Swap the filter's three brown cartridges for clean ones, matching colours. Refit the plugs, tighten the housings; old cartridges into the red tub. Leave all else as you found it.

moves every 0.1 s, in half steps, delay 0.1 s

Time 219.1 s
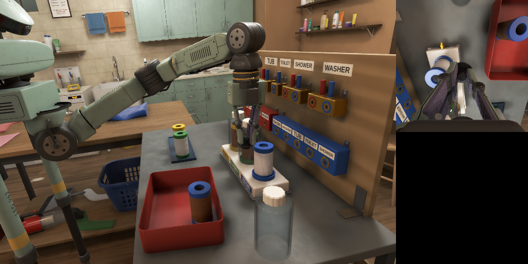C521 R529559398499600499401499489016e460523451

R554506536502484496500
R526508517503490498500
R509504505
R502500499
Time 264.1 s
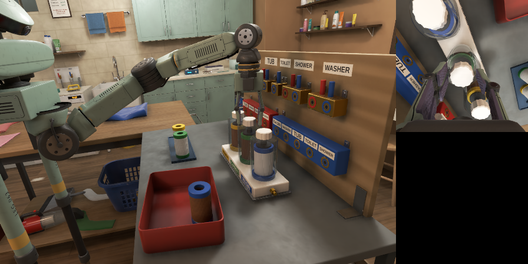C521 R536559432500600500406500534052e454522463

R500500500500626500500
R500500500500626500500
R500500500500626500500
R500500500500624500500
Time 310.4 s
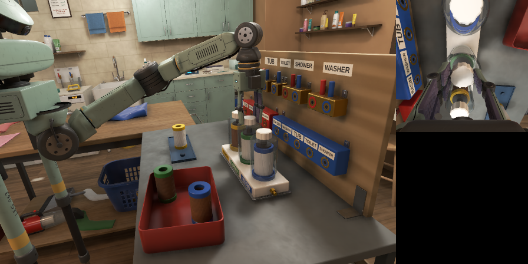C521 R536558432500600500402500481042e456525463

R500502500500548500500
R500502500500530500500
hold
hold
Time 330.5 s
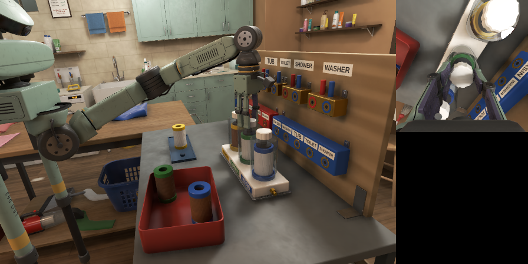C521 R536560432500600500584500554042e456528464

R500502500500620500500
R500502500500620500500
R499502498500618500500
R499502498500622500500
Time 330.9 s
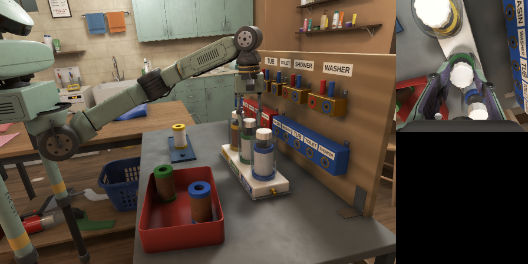C521 R536561432500600500596500472042e457530464

R500502500500620500500
R500502500500616500500
R500502500500590500500
R500502500500560500500
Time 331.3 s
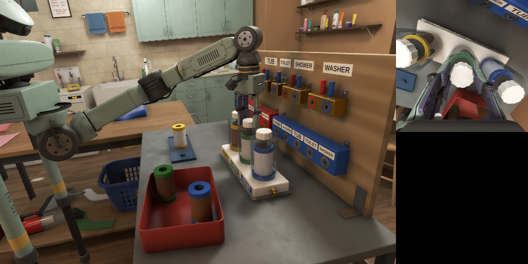C521 R536561432500600500546500411042e458531464

R500502500500534500500
hold
hold
hold
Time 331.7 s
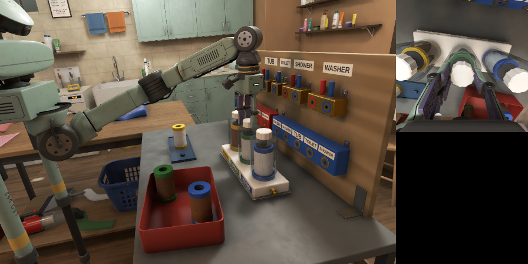C521 R535561432499600500531500405042e458532464

R503502500502504499510
R503502500502500499516
hold
hold
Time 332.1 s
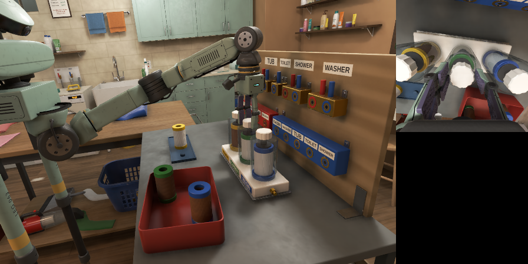C521 R536561432500600500531500405053e458532464

hold
R500496500
R500478500
R500458503
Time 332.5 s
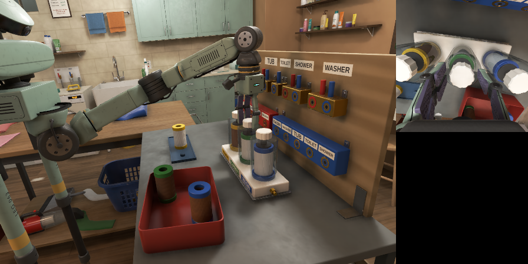C521 R536560432500600500530500405058e458532464

R497452515500508500500
R491460533500518500500
R487476561500526500500
R483486582500530500500
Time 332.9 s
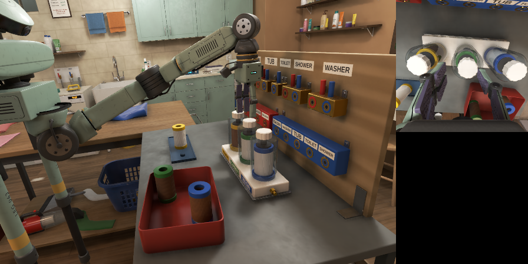C521 R535552436500600500522500403058e457528462

R481496592500530500500
R482502586500530500500
R487510564500526500500
R491516540500522500500
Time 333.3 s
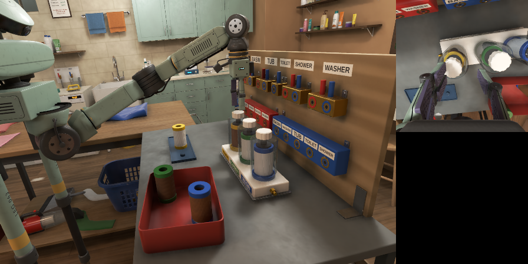C521 R531551454500600500501500400058e452527471

R496514518500514500500
hold
hold
hold
R500518500
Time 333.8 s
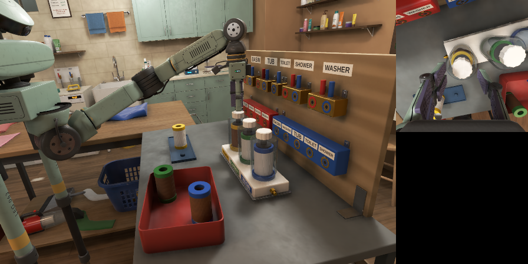C521 R531553458500600500493500400058e450529475

R500534500
R500538500
R502528499
R500516500
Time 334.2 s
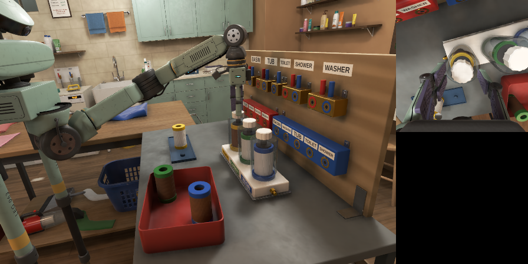C521 R531558458500600500493500400058e449532477

hold
hold
R499500498500500500475
hold
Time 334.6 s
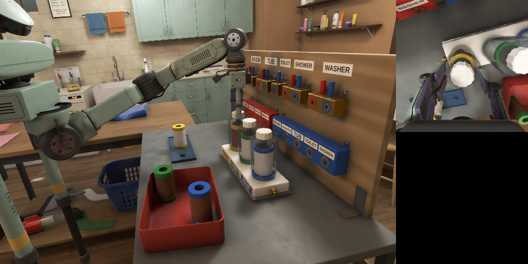C521 R531560458500600500493500400058e449533478

R500500500
hold
hold
hold
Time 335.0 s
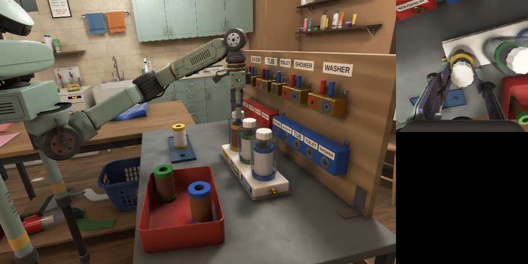C521 R531560458500600500493500400042e449533478

hold
hold
hold
hold
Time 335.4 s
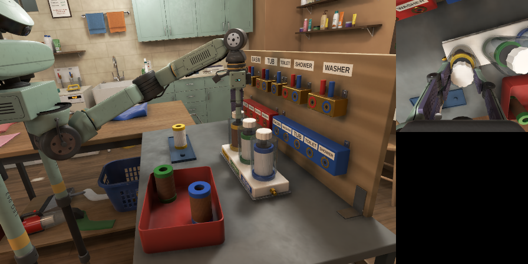C521 R531560458500600500493500400042e449533478

R502500499500462500500
R502500499500420500500
R500500500500392500500
R500500500500378500500
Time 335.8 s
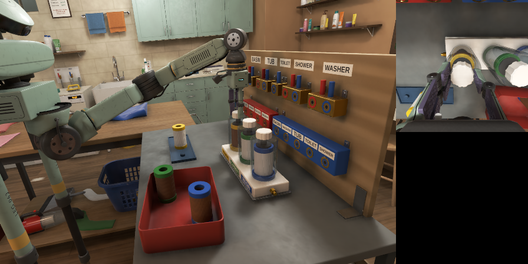C521 R531560458500600500528500404042e449532478

R500500500500374500500
R500500500500374500500
R500500500500374500500
R500500500500374500500
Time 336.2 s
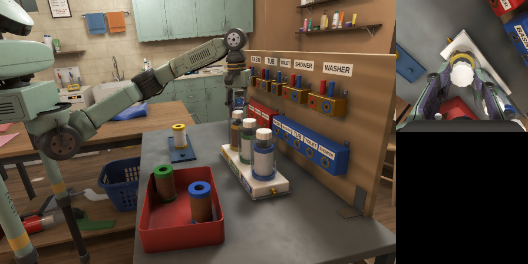C521 R531560458500600500591500459042e448531478

R500500500500372500500
R500500500500374500500
R500500500500374500500
R500500500500374500500
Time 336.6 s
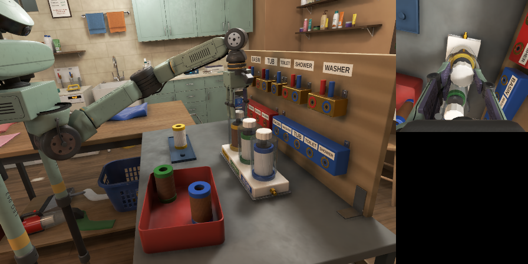C521 R531560458500600500589500546042e448529477

R498500501500376500500
R498500501500374500500
R498500501500374500500
R497500500500376500500
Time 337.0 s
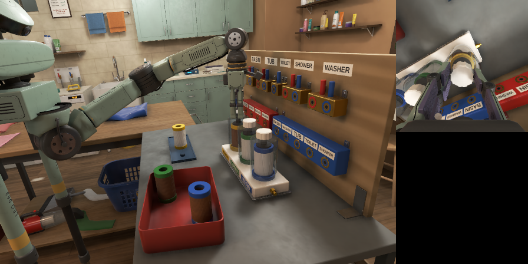C521 R531560458500600500521500598042e447526477

R497500500500374500500
R499500498500376500500
R499500498500376500500
R499500498500374500500
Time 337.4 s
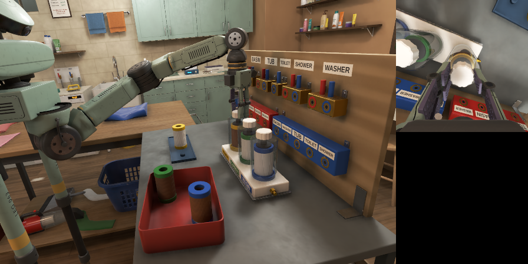C521 R531560458500600500437500578042e446524476

R499500498500376500500
R499500498500376500500
R499500498500376500500
R499500498500378500500
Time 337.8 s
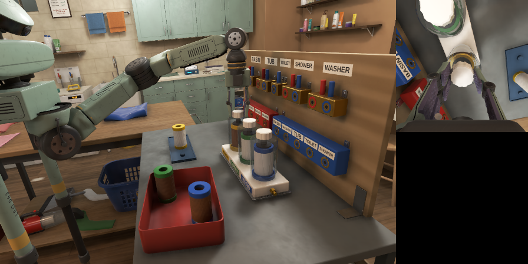C521 R531560458500600500400500501042e445521475

R499500498500396500500
R499500498500418500500
R500500497500452500500
hold
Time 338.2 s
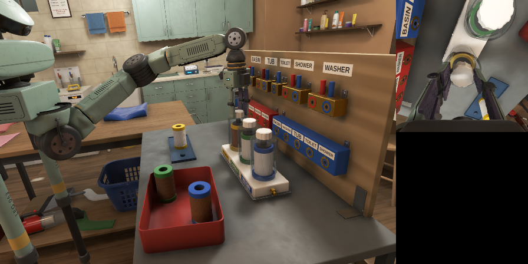C521 R531560458500600500422500438042e444518474

hold
hold
R500500497500500500510
hold
hold
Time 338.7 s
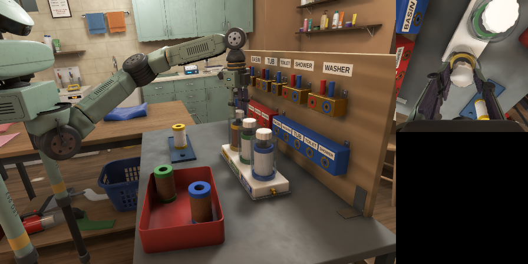C521 R531560458500600500424500435042e444518474

hold
hold
hold
R500500503500522500500
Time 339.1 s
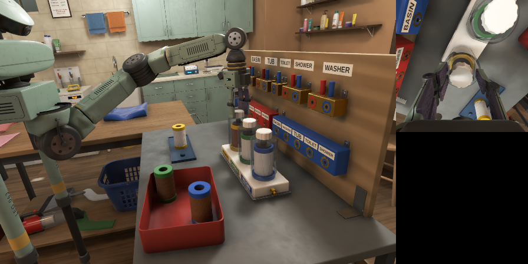C521 R531560457500600500424500435052e444518474

R500500503500560500500
R501500502500594500500
R500502500500614500500
R500502500500622500500
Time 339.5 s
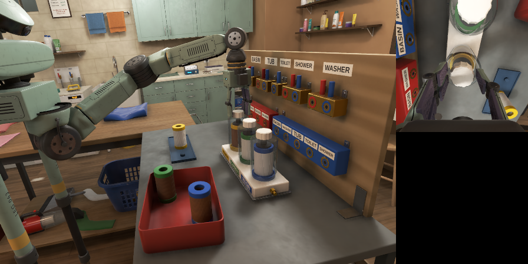C521 R531560458500600500403500476052e444519475

R500500500502626499500
R500500500500626500500
R500500500500626500500
R500500500500624500500
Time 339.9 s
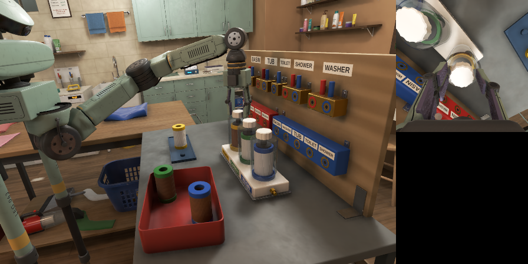C521 R531560458500600500420500560052e445522476

R500500500502626499500
R500500500502624499500
R500500500500626500500
R500500500500624500500
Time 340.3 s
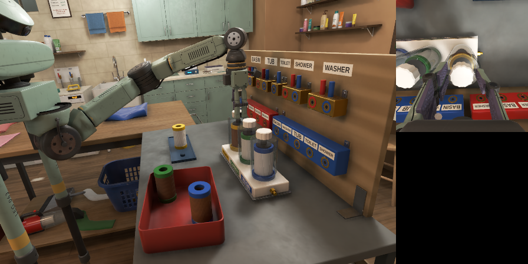C521 R531560458500600500497500600052e446525477

R500500500500624500500
R500500500500628500500
R500500500500628500500
R500500500500624500500
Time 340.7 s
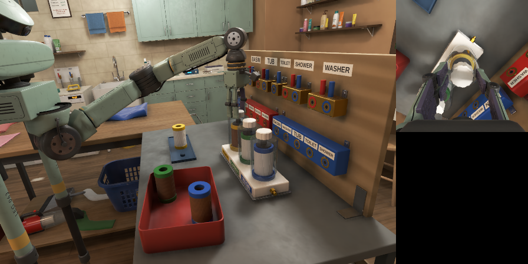C521 R531560458500600500576500565052e447528477

R500500500500626500500
R500502500500622500500
R500502500500624500500
R500500500500620500500
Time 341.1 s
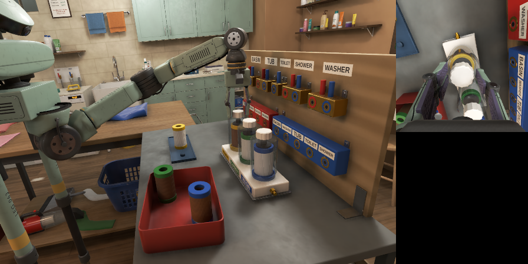C521 R531560458500600500599500483052e448530477

R500498500500612500500
R500500500502582499481
R500500500502540499500
R500500500500512500500
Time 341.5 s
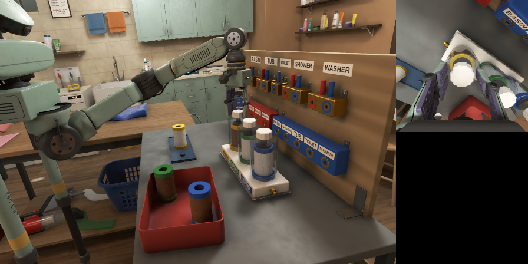C521 R531560458500600500566500425051e448531477

hold
hold
R500500500500500500500
hold
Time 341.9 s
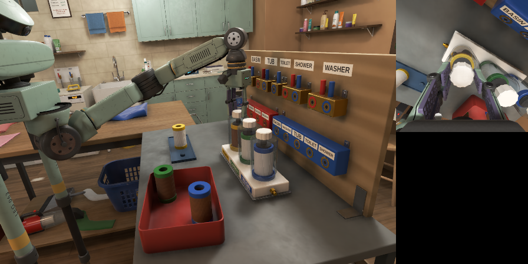C521 R531560458500600500565500424042e449531477

hold
R500500500500480500500
R500500500500444500500
R500500500500412500500
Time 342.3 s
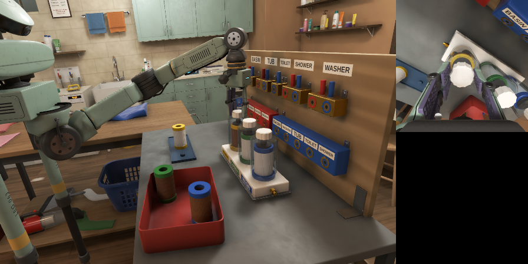C521 R531560458500600500572500430042e449531477

R500500500500396500500
R500500500500388500500
R500500500500382500500
R500500500500384500500
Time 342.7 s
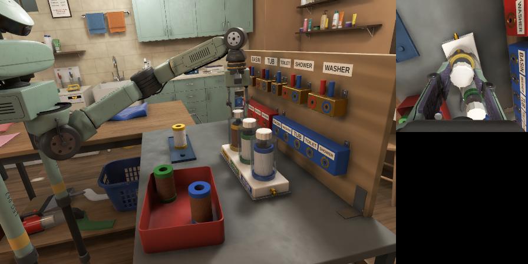C521 R531560458500600500600500497042e448529477

R500500500500384500500
R500500500500384500500
R500500500500384500500
R500500500500384500500
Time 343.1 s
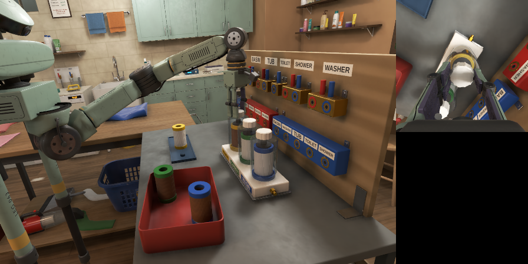C521 R531560458500600500569500572042e447527477

R500500500500384500500
R500500500500386500500
R500500500500386500500
R500500500500384500500
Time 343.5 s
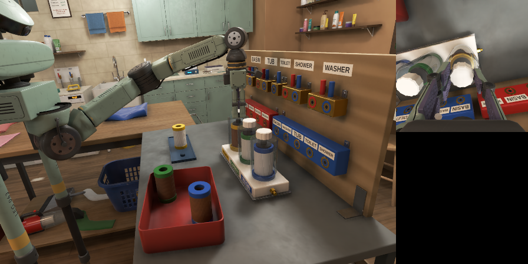C521 R531559458500600500495500600042e447525476

R500500500500384500500
R500500500500384500500
R500500500500382500500
R500500500500384500500
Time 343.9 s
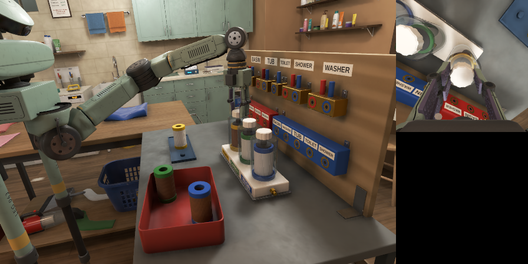C521 R531559458500600500423500563042e446523475

R500500500500384500500
R500500500500384500500
R500500500500384500500
R500500500500392500500
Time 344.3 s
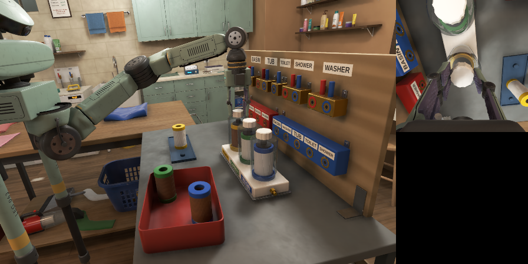C521 R531559458500600500401500486042e445520474

R500500500500412500500
R498500501500440500510
R500500500500472500500
hold
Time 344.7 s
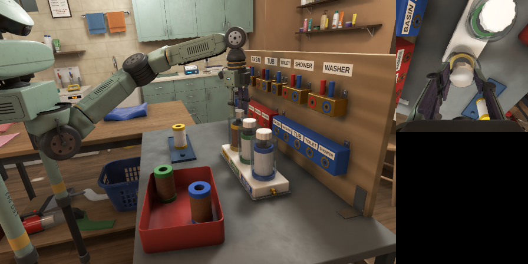C521 R531559458500600500423500436046e444517473

R500500500500500500500
R500500500500522500500
R500500500500558500500
R500500500500594500500
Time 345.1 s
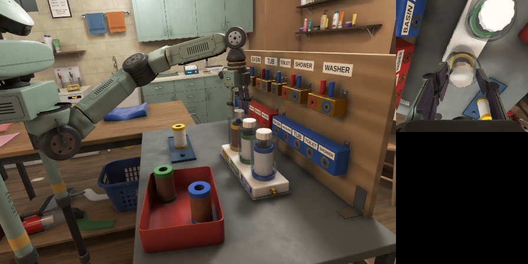C521 R531559458500600500417500444052e444517473

R500500500500614500500
R500500500500622500500
R500500500500624500500
R500500500500626500500
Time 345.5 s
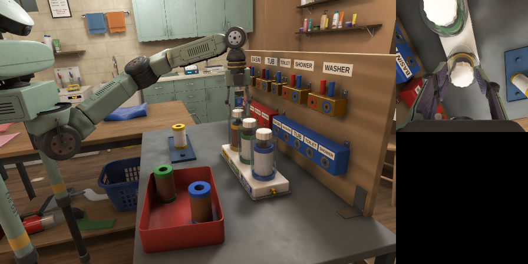C521 R531559458500600500402500520052e445520475

R500502500500626500500
R500500500500626500500
R500500500500624500500
R500500500500624500500
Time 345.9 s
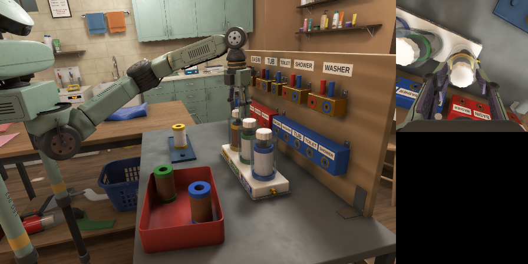C521 R531559458500600500454500589052e446523476

R500500500500626500500
R500500500500624500500
R500500500500628500500
R500500500500628500500
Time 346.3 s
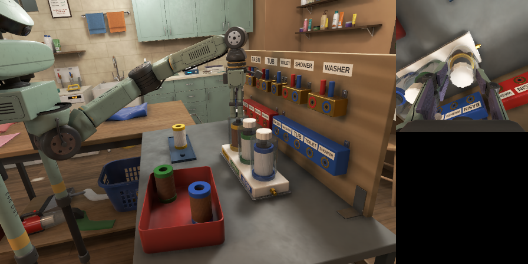C521 R531559458500600500539500592052e447526476

R500500500500626500500
R500500500500622500500
R500500500500626500500
R500500500500628500500
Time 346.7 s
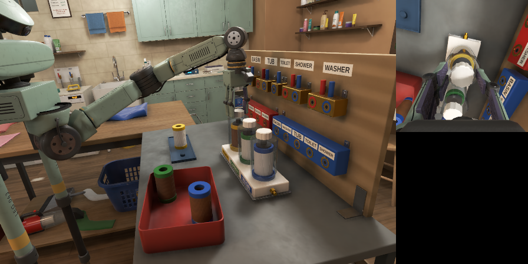C521 R531559458500600500596500527052e448528477

R500502500500626500500
R500502500500618500500
R500500500500610500500
R500498500500582500481
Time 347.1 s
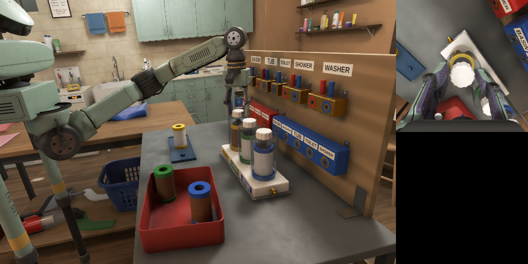C521 R531559458500600500583500444052e448530477

R500500500500542500500
hold
hold
hold
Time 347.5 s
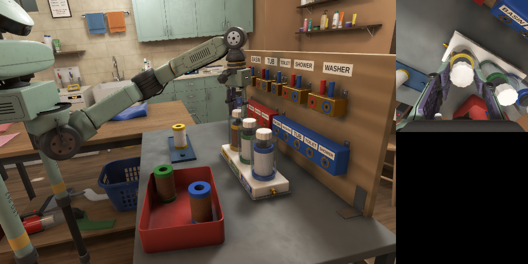C521 R531559458500600500564500423043e448531477

hold
hold
hold
hold
